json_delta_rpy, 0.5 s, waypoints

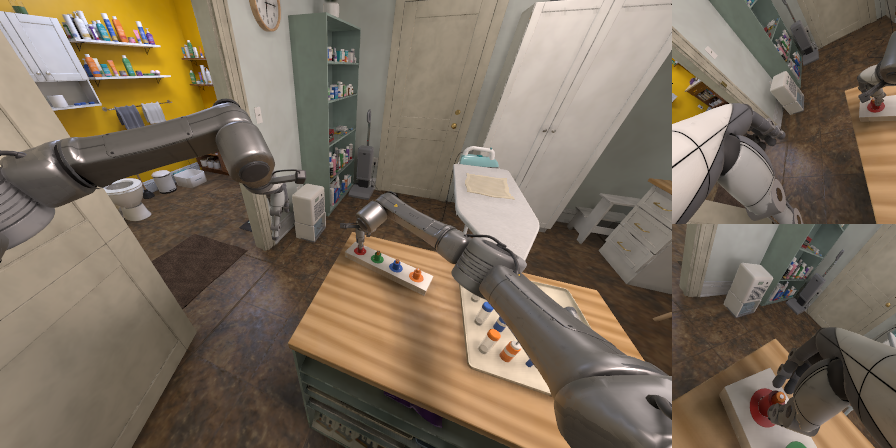R 841 -167 77, 4 0 -100, 99 -15 4, 21, tips 15 31 134, 25 67 135, 6 69 135, -12 45 63. L 639 94 337, 0 0 -100, -100 0 0, 104, tips 9 10 133, 25 -112 135, 6 -113 135, -11 -113 131. Base. Camera 146 -7 661, 82 -7 -57, -8 -100 0

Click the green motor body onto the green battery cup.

{"right": {"position": {"x": -39.7, "y": -58.9, "z": 36.2}, "grip": 0.34, "thumb": {"thumb_x": -1.0, "thumb_y": -6.0, "thumb_z": 0.0}, "index": {"index_x": 0.0, "index_y": 9.0, "index_z": 0.0}, "middle": {"middle_x": 1.0, "middle_y": 6.9, "middle_z": -0.4}, "ring": {"ring_x": 1.2, "ring_y": -1.3, "ring_z": 8.5}}, "left": {"position": {"x": -0.3, "y": -0.7, "z": 0.3}, "rotation": {"roll": 0.0, "pitch": -0.1, "yaw": 0.0}}, "base": {"forward": 0.1, "left": -0.1, "turn_left": 0.0}}
